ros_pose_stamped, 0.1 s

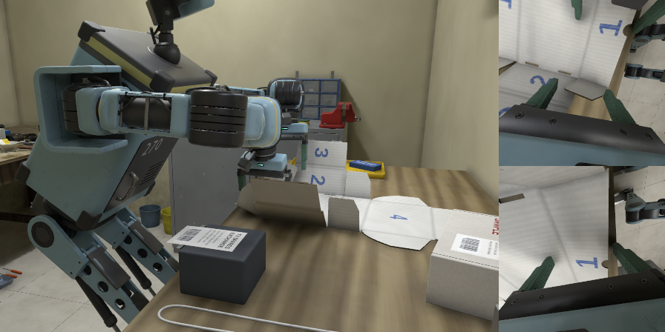R 406 -3 17, 1 21 -98, -100 9 1, 110. L 441 133 74, 5 -17 -98, -99 10 -6, 86. Base. Camera 617 -1002 353, -24 94 -24, 97 25 0
right_pose: {position: {x: 0.4060, y: -0.0031, z: 0.0168}, orientation: {x: -0.671, y: 0.734, z: 0.073, w: 0.075}}
right_gripper: {position: 0.1100}
left_pose: {position: {x: 0.4406, y: 0.1331, z: 0.0739}, orientation: {x: 0.666, y: -0.741, z: 0.078, w: 0.039}}
left_gripper: {position: 0.0859}
base: {forward: 0.0000, left: 0.0000, turn_left: 0.000}

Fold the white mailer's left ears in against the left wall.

right_pose: {position: {x: 0.4017, y: -0.0035, z: 0.0019}, orientation: {x: -0.672, y: 0.733, z: 0.098, w: 0.049}}
left_pose: {position: {x: 0.4667, y: 0.1286, z: 0.0853}, orientation: {x: 0.667, y: -0.743, z: 0.046, w: 0.011}}
left_gripper: {position: 0.0845}
base: {forward: 0.0000, left: -0.0001, turn_left: 0.000}
